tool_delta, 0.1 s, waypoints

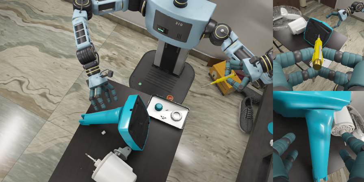R -80 1017 480, 39 53 -75, -47 -59 -66, 84, tips 19 -50 131, 19 50 131, -19 50 131, -19 -50 131. L 364 807 482, -86 48 -20, -26 -5 97, 6, tips 19 10 107, 19 -12 107, -19 -5 108, -19 5 108. Camera 1157, 4 88 47, 100 -5 0

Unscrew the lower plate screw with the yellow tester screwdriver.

R498504524499500500499i500500500m500500500r500500500 L500500499500500500494t500487489i497519483m500520480r500480480
